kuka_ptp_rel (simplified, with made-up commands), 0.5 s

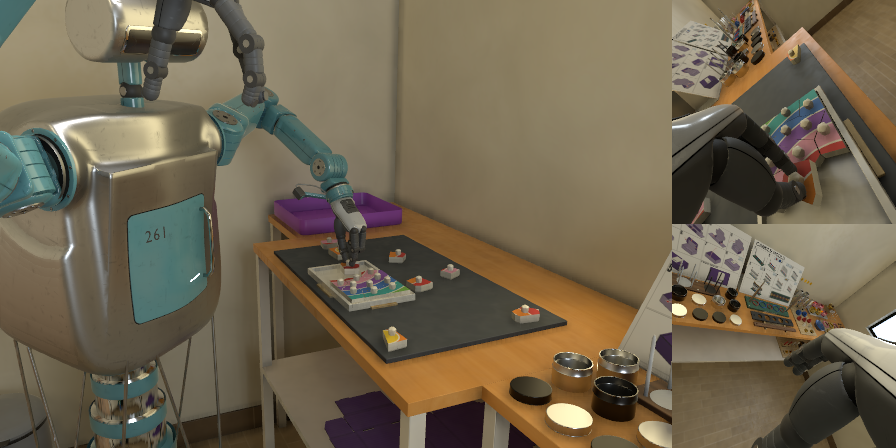R joints 123 53 -55 93 83 -115 37, 467 -322 474, 0 0 -100, 100 0 0, 96, tips 15 -12 123, 21 106 124, 4 106 125. L joints 69 113 -89 134 88 -26 -13, 316 392 68, 0 0 -100, -86 51 0, 3, tips 15 -33 124, 17 -57 126, 7 -45 62. Torso joints 271. Base. Camera 810 -779 496, -40 88 -26, 91 41 0

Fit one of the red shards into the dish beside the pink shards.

L: PTP_REL {A1 -0.51, A2 -1.02, A3 -0.26, A4 0.42, A5 -7.64, A6 0.16, A7 8.31}
L: GRIP(0.0)
